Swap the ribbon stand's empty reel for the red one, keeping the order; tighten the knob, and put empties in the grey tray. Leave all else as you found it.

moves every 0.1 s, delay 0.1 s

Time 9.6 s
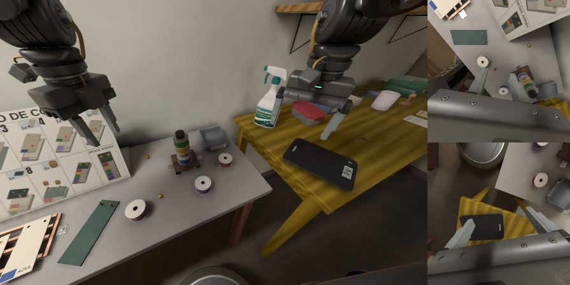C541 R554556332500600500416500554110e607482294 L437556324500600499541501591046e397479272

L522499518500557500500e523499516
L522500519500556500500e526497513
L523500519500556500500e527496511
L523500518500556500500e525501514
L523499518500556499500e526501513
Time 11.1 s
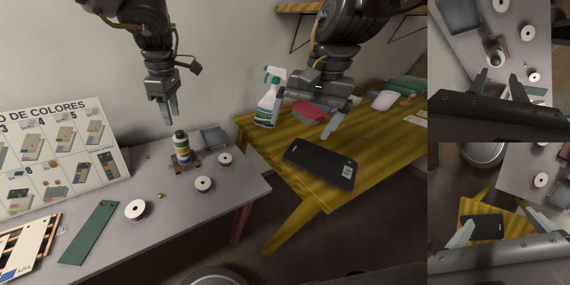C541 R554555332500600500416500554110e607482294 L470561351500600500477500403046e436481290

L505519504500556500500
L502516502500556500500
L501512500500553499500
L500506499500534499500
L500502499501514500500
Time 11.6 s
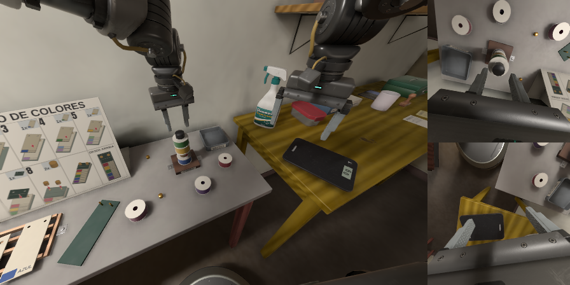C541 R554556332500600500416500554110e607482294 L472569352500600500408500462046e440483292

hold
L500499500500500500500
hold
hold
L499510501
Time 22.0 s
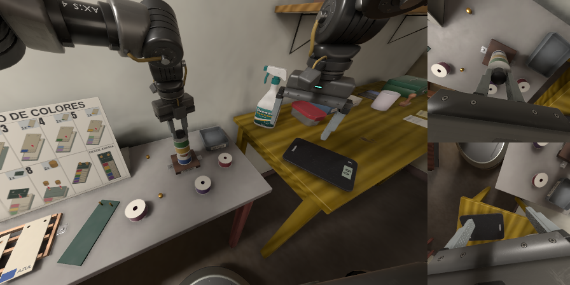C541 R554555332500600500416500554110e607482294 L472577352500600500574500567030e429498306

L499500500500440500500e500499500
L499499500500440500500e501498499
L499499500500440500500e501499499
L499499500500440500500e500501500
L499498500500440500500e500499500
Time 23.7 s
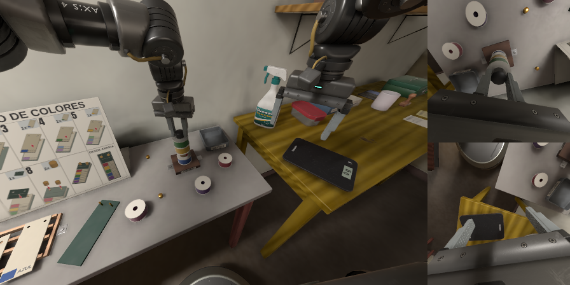C541 R554556332500600500416500554110e607482294 L472577352500600500400500508030e429498306

L500499500500504500510
L499498500500510500508
L500498500500528500500
L500499499500546500500
L501500499500556500500e506489491
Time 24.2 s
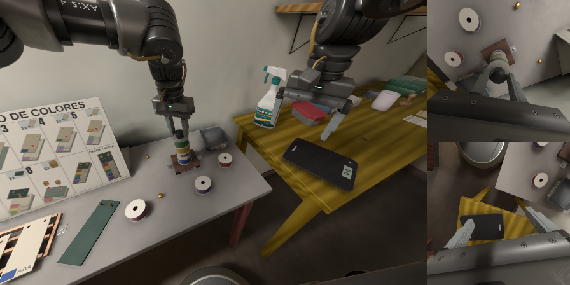C541 R554556332500600500416500554110e607482294 L472576353500600500406500534038e429497306

L500500500500559500500
L500500500500559500500
L500500500500559500500e507489491
L500500500500558500500
L500499500500558500500
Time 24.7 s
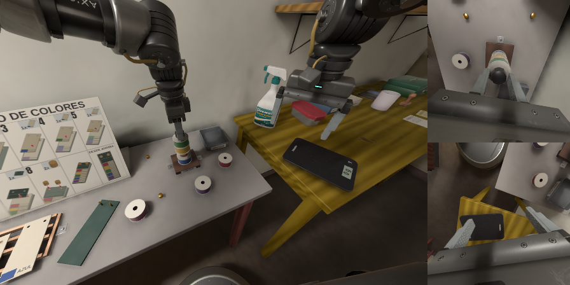C541 R554555332500600500416500554110e607482294 L472577353500600500480500598038e433492301

L500500500500558500500
L500500500500559500500e502497497
L499500499500558500500e499500500
L500500500500559500500e498501501
L500500500500559500500e499501501
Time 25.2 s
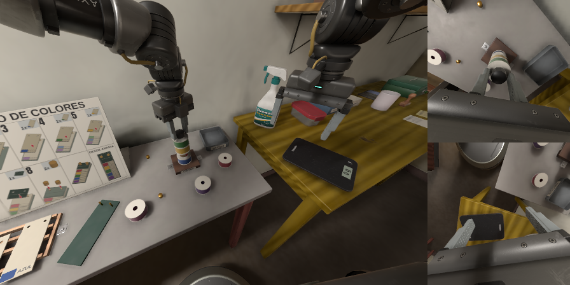C541 R554556332500600500416500554110e607482294 L472577352500600500573500569038e435489299

L500500500500559500500e499501501
L500500500500558500500
L500500500500558500500e501499499
L500500499500558500500e499501500
L500500500500559500500e498501501
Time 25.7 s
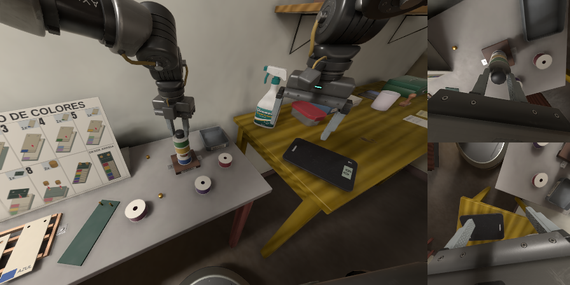C541 R554556332500600500416500554110e607482294 L472577353500600500596500474038e435489299

L499500500500559500500e500500500
L500500500500559500500e499500501
L500500500500559500500
L500500500500558500500e500499499
L500500499500558500500e498501501
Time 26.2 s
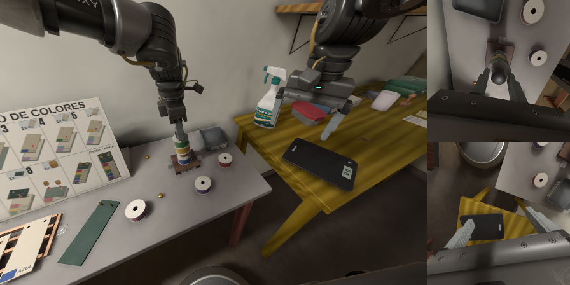C541 R554556332500600500416500554110e607482294 L472577353500600500527500404038e435489299

L500500500500558500500e497502502
L500500500500559500500
L500500500500558500500
L500500499500559500500
L500499500500555500485
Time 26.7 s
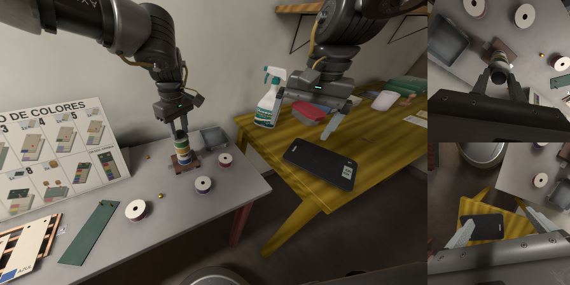C541 R554556332500600500416500554110e607482294 L472577352500600500432500427038e436488298

L499500500500539500500
hold
L500500500500485500500
L500500500500457500500
L500500500500442500492
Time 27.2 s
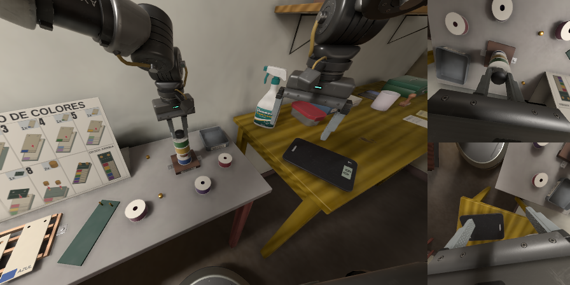C541 R554556332500600500416500554110e607482294 L472577352500600500414500449031e438486296

L500500500500440500500
L500500500500440500500
L500500500500440500500
L500500500500440500500
L500500500500440500500
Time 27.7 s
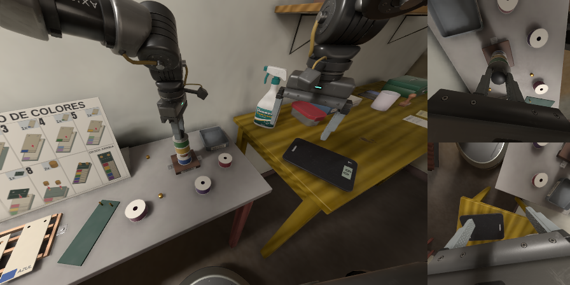C541 R554556332500600500416500554110e607482294 L472577352500600500501500400030e434491300

L500500500500440500500
L500500500500441500500
L500500500500440500500
L500500500500440499500e495507505
L500500500500440499500e497503502
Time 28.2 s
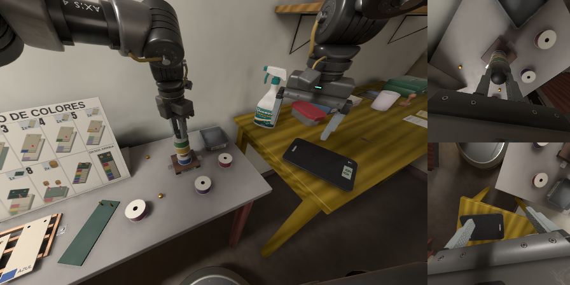C541 R554556332500600500416500554110e607482294 L472577353499600500587500451030e430497305

L500500500500440500500e499501500
L500500500500441500500e499500500
L500500500500440500500e498501500
L500500500500440500500e499500499
L500500500500440500500e498501500
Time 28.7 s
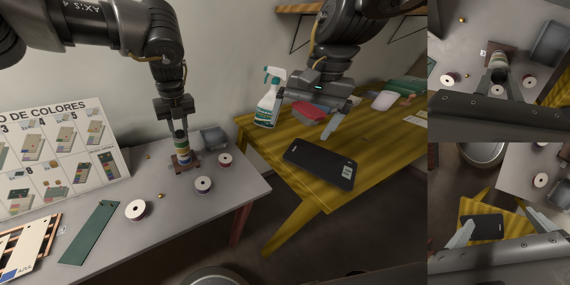C541 R554556332500600500416500554110e607482294 L472577353500600500586500551030e430497306

L500500500500441500500e499500500
L500500500500441500500e499500500
L500499500500440500500e500499499
L500499500500440500500e500499499
L500499500500440500500e500498499
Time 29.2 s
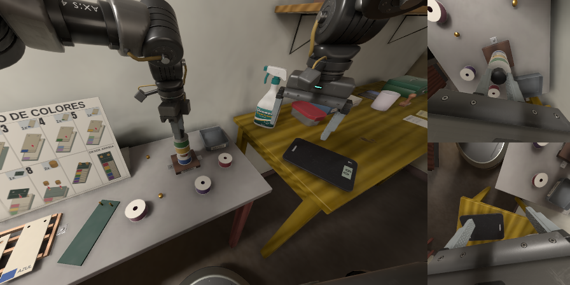C541 R554556332500600500416500554110e607482294 L472577353500600500499500600030e429497306

L500498500500440500500e500500500
L500498500500440500500e500499499
L500498500500441500500e500500500
L500497500500440500500e501499500
L500497500500443500500
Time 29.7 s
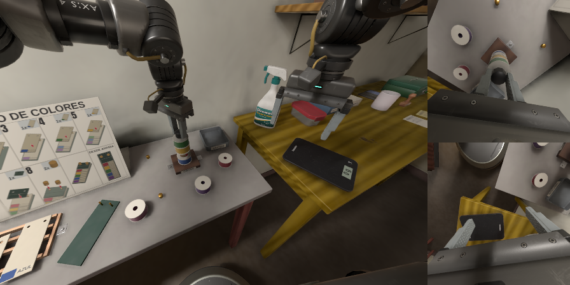C541 R554555332500600500416500554110e607482294 L472577352500600500413500550030e429497305

L500497500500463500500
L500497500500484500500
hold
hold
L500500499
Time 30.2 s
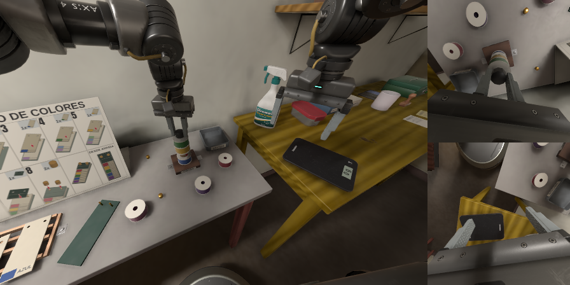C541 R554555332500600500416500554110e607482294 L472576352500600500400500508030e428499307

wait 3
L500499500500504500510
L500498500500510500508
L500498500500528500500
L500499500500546500500
L500500500500556500500e507488491
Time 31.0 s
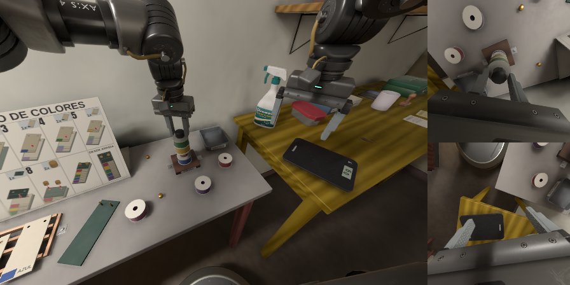C541 R554556332500600500416500554110e607482294 L472576352500600500403500525038e429498306

L500500500500558500500
L500500499500558500500
L500500499500558500500
L499500500501559500500
L500500500501559500500e509488490
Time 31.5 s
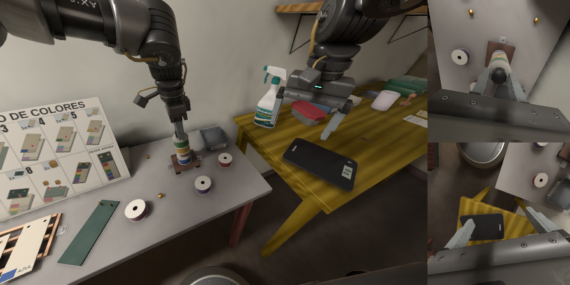C541 R554555332500600500416500554110e607482294 L472576352500600499469501595038e432493302

L500500500500559500500
L500500500500557500500e506494495
L500500500500558500500e500500500
L499500500500559500500
L499500500500558500500e501499499
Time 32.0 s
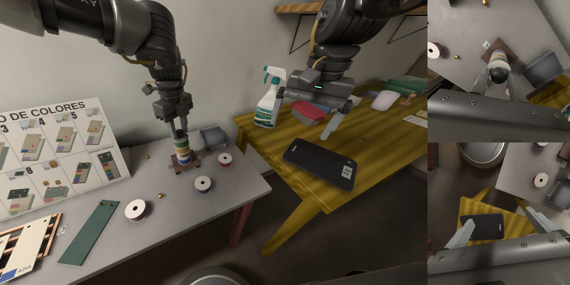C541 R554556332500600500416500554110e607482294 L472576353500600500566500575038e435489299

L500500499500558500500e499501500
L501500500500559500500e498502502
L500500500500558500500e500500500
L500500500500559500500e500499500
L500500500500558500500e500500499
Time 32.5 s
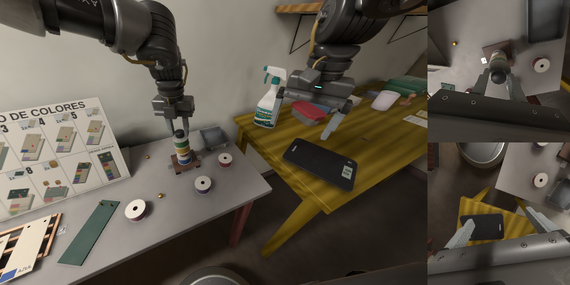C541 R554556332500600500416500554110e607482294 L472576353500600500599500483038e435489299

L500500500500559500500e500500499
L500500500500559500500e500500499
L500500500500558500500e499500500
L500500500500559500500e498501501
L500500500500558500500
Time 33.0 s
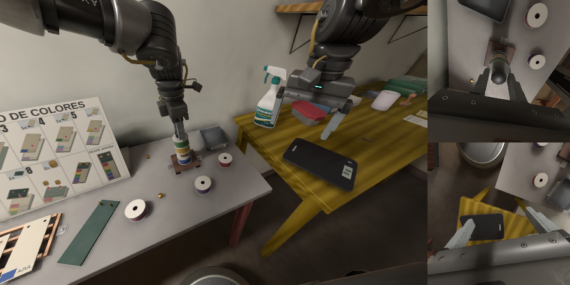C541 R554555332500600500416500554110e607482294 L472576353500600500536500407038e435489299

L500500500500558500500e500499499
L500500499500558500500e498501501
L499500499500559500500
L499501500500559500500
L500500500500555500485
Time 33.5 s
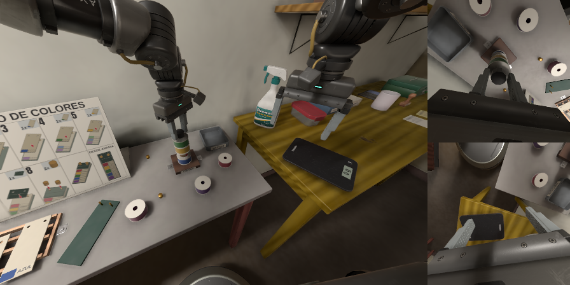C541 R554555332500600500416500554110e607482294 L472577352500600500439500420038e435489298

L501499500500539500500
L500499500500516500500
L500500500500484500500
L500500500500457500500
L500500500500443500492
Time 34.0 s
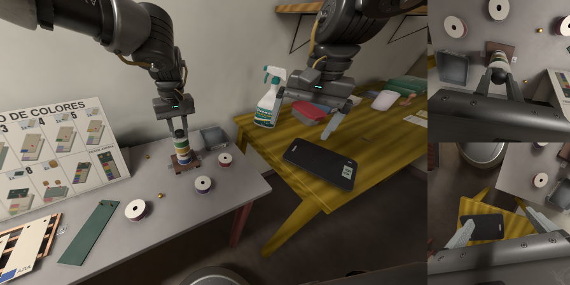C541 R554555332500600500416500554110e607482294 L472577352500600500410500456031e437487296

L500500500500440500500
L500500500500440500500
L500500500500440500500
L499500500500441500500
L500500500500440500500
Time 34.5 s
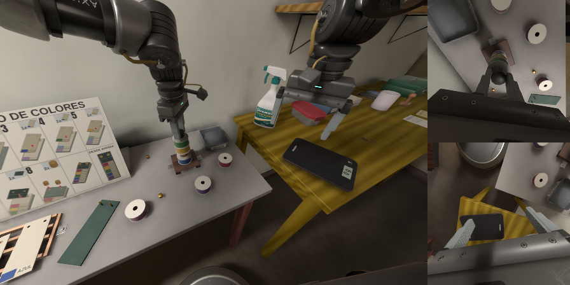C541 R554555332500600500416500554110e607482294 L472576353500600500490500400030e433492301

L500500500500440500500
L500500500500440500500
L500500500500440500500e496508506
L500499499500440500500e498504503
L500499499500440500500e500500500
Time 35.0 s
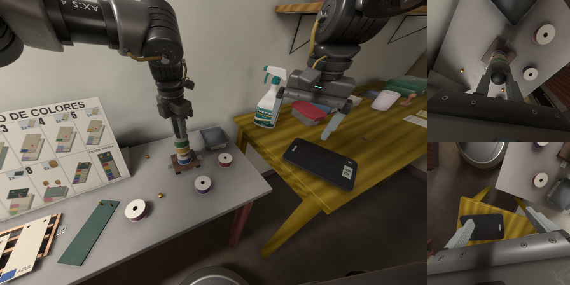C541 R554555332500600500416500554110e607482294 L472577353500600500581500442030e430497305

L500500500500441500500e501498499
L500500500500440500500e501499500
L500500500500440500500e501499500
L500500500500441500500e500501500
L500499500500440500500e500500500
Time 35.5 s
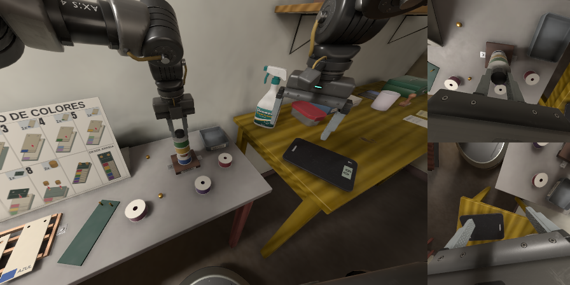C541 R554556332500600500416500554110e607482294 L472577353500600500591500541030e429497306

L500499499500440500500e500500500
L500499499500440500500e499501501
L500500500500441500500e500500500
L500500500500440500500e500500500
L500499500500440500500e500499499
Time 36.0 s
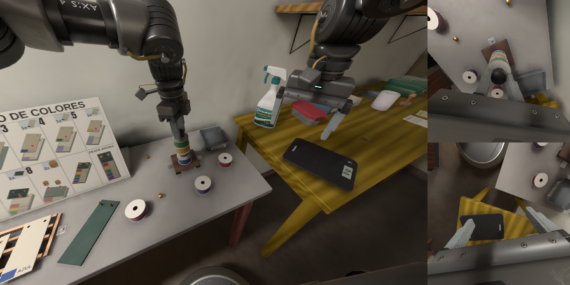C541 R554555332500600500416500554110e607482294 L472576353500600500510500600030e429497306

L500499500500440500500e501498498
L500499500500441500500e500499499
L500499500500440500500e500500500
L500499500500440499500
L500499500500444499500e499501500
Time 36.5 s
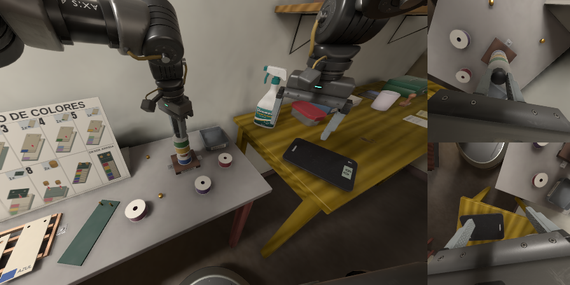C541 R554556332500600500416500554110e607482294 L472576353500600500419500558030e430497305

L500499500500464500500
L500499499500485500500
hold
hold
hold
